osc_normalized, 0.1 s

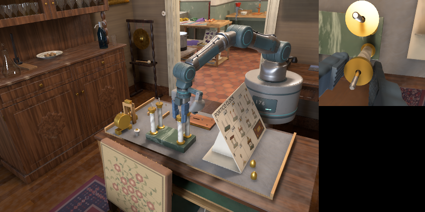R 739 -241 193, -2 -5 -100, 20 98 -5, 37. Base. Camera 1617 285 796, -71 -54 -45, -58 81 -6

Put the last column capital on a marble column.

[0.003, 0.004, 0.000, 0.000, 0.000, 0.000, -0.05, 0.000, 0.000, 0.000]
